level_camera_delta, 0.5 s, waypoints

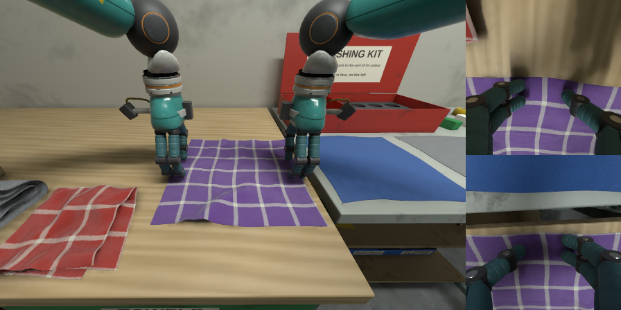R 133 214 299, 0 100 0, 0 0 -100, 45, tips 0 -32 146, 12 31 147, -12 30 147. L -118 214 301, -1 100 1, 0 -1 100, 45, tips 0 31 145, 12 -30 147, -12 -30 147. Base. Head 0 33. Camera 1056, 0 54 84, 100 0 0

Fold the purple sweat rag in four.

R500506500500500500501t500500500i500500500m500500500 L499506500t500501500i500500500m500500500 B500500500
